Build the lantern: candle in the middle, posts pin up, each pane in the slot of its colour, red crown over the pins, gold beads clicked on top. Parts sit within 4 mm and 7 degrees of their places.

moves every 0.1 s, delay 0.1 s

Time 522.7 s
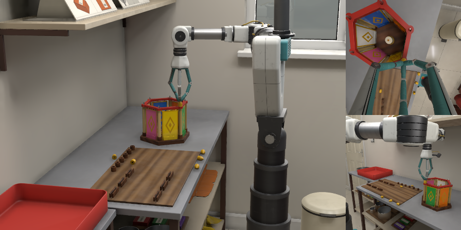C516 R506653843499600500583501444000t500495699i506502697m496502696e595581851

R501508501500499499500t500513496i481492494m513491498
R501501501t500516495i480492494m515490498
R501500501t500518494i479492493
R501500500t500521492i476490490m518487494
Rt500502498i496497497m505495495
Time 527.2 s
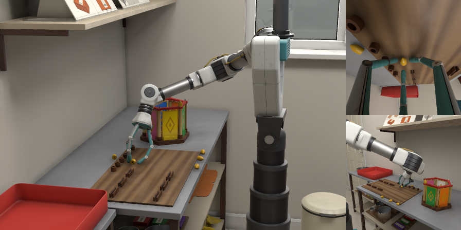C516 R456698767476582448562471427038t500475699i522513699m478513699e555617834

Rt500499500i490494500m491505500
Rt500515500i484491500
Rt500516500i486492500
Ri497498500m498501500
Rt500508499i502497498
Ri503494496
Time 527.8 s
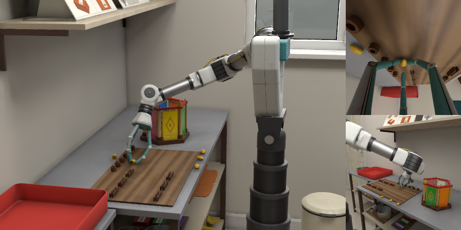C516 R456699767477582448562471427031t500485701i511510701m469518700e555617834

Ri502491495
Ri498489494
Ri493488496
Ri487489498
hold
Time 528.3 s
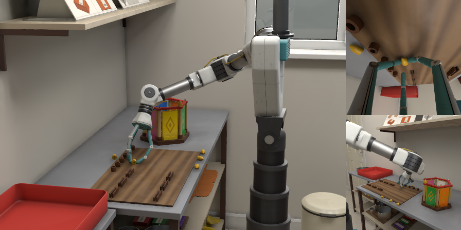C516 R456698767477582448562471427033t500487701i519506697m469518700e555617834

hold
Ri493502500
Ri491503500
R501494500501500500500i489502499
R501485503503500500500i491496498e500488506
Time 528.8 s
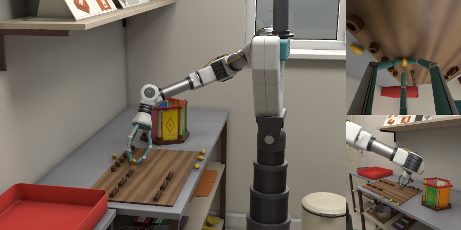C516 R456698767477582448562471427031t500488700i512513701m469518700e555617834

R502473512508499500500i495489497
R503464526517499500500i500483496
R505458541526498499500
R506456553533497498500
R506457560537496497500i500499499
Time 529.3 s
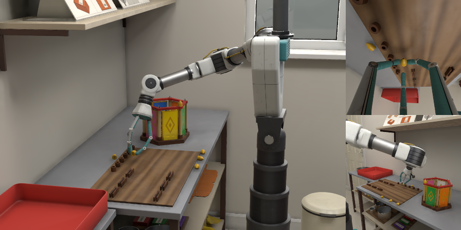C516 R457688777477591464563486424032t500485701i515507700m469518700e554603839

R506459564539495496500i498500499
R506461565540495495500i495500499
R506462565541496494500i492496498
R507463565541496494500i490493497
R506464565541496493500i489489497e482468493
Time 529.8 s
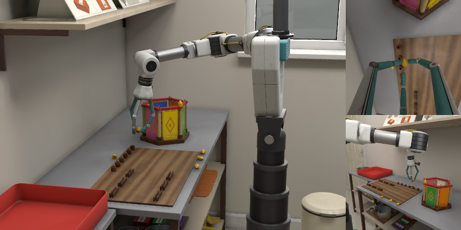C516 R460673807483597515568522431031t500488700i514512700m469518700e548587840

R507465565541496492500
R507467565541496491500
R506471563539497491500i503497499
R506477560537498491500i506495499
R505485551531498493500i507492498
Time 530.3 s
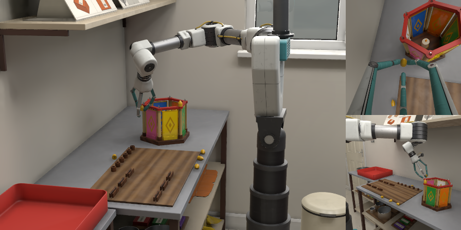C516 R463659837490577563575547454031t500487701i514511700m469518700e542577837

R504495538524499494500i502490497
R503501523515499496500i494490497
R502503511i485493497
hold
R501500500502500500500
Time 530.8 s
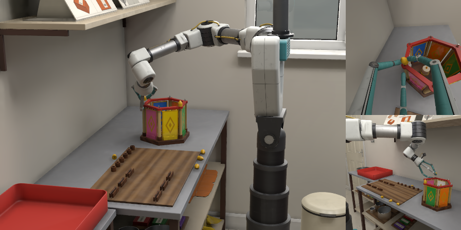C516 R464656851494558581579552469033t500488700i521506700m469518700e539578835

Ri494501500
Ri493500499
Ri492498498
Ri492493497
R500500499501500500500i493489496
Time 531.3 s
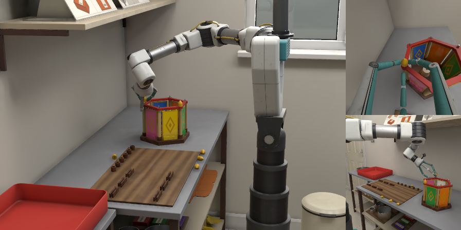C516 R464656852494557582579553469031t500488700i513512700m469518700e539578835

R500502499i494485496
R500504499
R500505498
R500505498
R501506498
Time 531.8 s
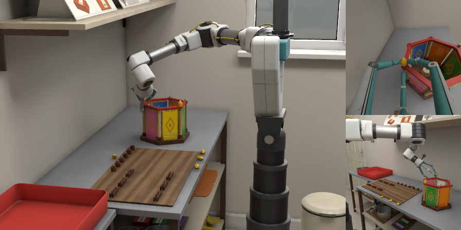C516 R464658852494556582579553470031t500485701i514508700m469518700e538579834

R501506499
hold
R501502499
hold
Ri498502500
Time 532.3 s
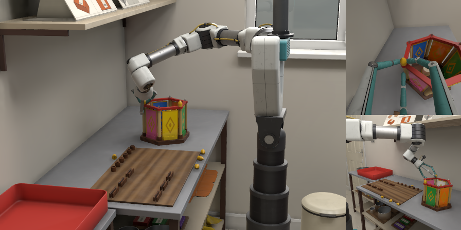C516 R464660851494556582579553470032t500485701i515506700m469518700e538580834

Ri496504500
Ri494504499
Ri492500498
Ri491496497
Rt500499500i495497498
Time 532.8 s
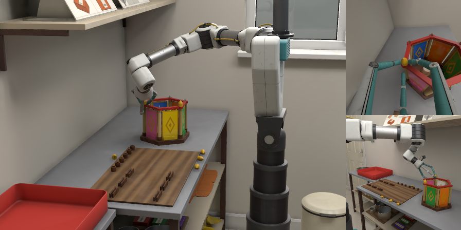C516 R464660851494556582579553470031t500488700i514512700m469518700e538580834

Rt500485499i505503499
Rt500488497i511507499
Rt500488497i515510500
Rt500493500i507502501
Rt500497502i500497501
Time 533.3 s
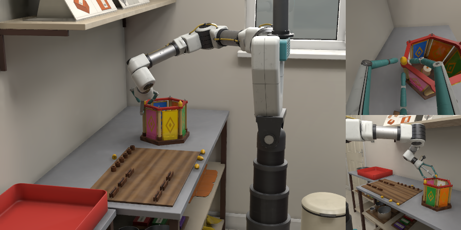C516 R464660851494556582579553470050t500473698i525519699m469518700e538580834

Rt500501502i497494501
Ri498496500
Rt500502500
hold
hold
R501494501491500499500
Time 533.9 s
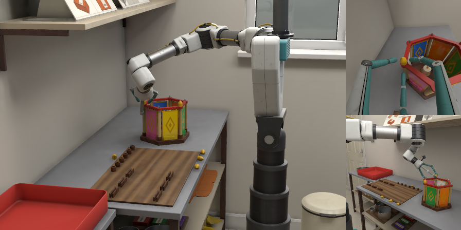C516 R464660851494556582579553470047t500473700i523513700m469518700e538580834

R501490503482500498500
R501484506472500498500
R502483507467500498500
R501482508464500498500
R500482509463500498500
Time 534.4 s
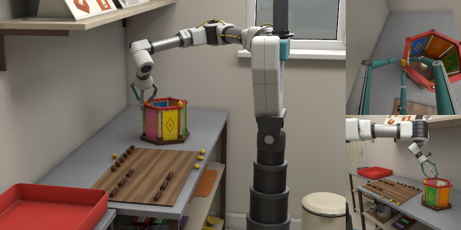C516 R465658852496578562581539456047t500473700i523513700m469518700e546577839

R500483509463500498500
R500483509463500498500
R500484509465499498500
R500486508468499499500
R500490505477499500500
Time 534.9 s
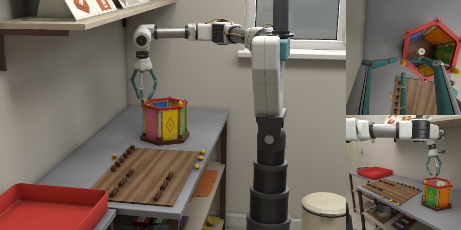C516 R465653853500599516582509443047t500473700i523513700m469518700e555577843

hold
hold
hold
hold
R501499498
hold
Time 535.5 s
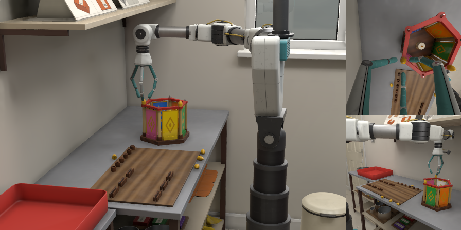C516 R465652853499600500582501443047t500473700i523513700m469518700e554579843

hold
R502499498
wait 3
R501499499
hold
hold
Rt500518499i481489497m516491501
Rm519489499
